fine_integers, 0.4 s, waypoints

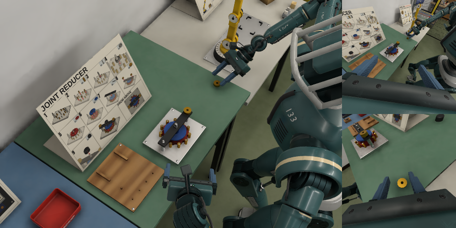R 344 -323 51, 59 49 -64, 64 -77 0, 51. L 368 266 321, 13 -85 -51, -99 -13 -3, 110. Base. Camera 340 815 1363, 10 -57 -82, -97 -23 4
34437,-32263,5056,-24507,-8900,-11519,5106,36777,26584,32115,17095,-15297,10032,11000,0,0,0

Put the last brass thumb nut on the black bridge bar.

34678,-32413,2056,-24535,-8910,-11479,4206,36788,26570,32097,17094,-15295,10033,11000,-14,-64,1
